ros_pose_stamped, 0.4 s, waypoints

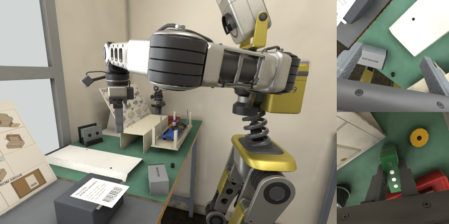R 459 -583 35, 0 0 -100, -53 -84 0, 19. L 469 181 203, 0 0 -100, 34 -94 0, 92. Base. Camera 271 694 368, 9 -97 -23, -100 -9 2
right_pose: {position: {x: 0.4595, y: -0.5830, z: 0.0346}, orientation: {x: 0.960, y: -0.278, z: 0.000, w: 0.001}}
right_gripper: {position: 0.0192}
left_pose: {position: {x: 0.4693, y: 0.1807, z: 0.2034}, orientation: {x: 0.985, y: 0.173, z: 0.000, w: 0.002}}
left_gripper: {position: 0.0921}
base: {forward: 0.0000, left: 0.0000, turn_left: 0.000}

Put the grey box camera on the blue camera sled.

right_pose: {position: {x: 0.4589, y: -0.5823, z: 0.0475}, orientation: {x: 0.960, y: -0.278, z: -0.001, w: 0.002}}
right_gripper: {position: 0.0102}
left_pose: {position: {x: 0.4625, y: 0.1810, z: 0.1988}, orientation: {x: 0.977, y: 0.213, z: -0.006, w: 0.004}}
base: {forward: 0.0001, left: 0.0000, turn_left: 0.000}
